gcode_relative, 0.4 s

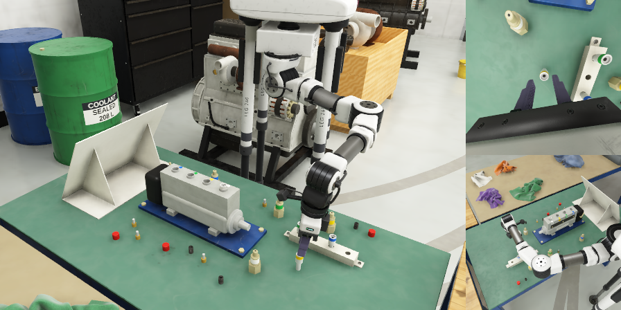R 788 190 87, 0 -12 -99, -100 -7 0, 35. Base. Camera 1612 250 809, -83 -26 -48, -30 95 1

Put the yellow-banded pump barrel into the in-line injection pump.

G91 G1 X0.2 Y-2.6 Z0.0 A5.2 B0.2 C0.0 S35.4
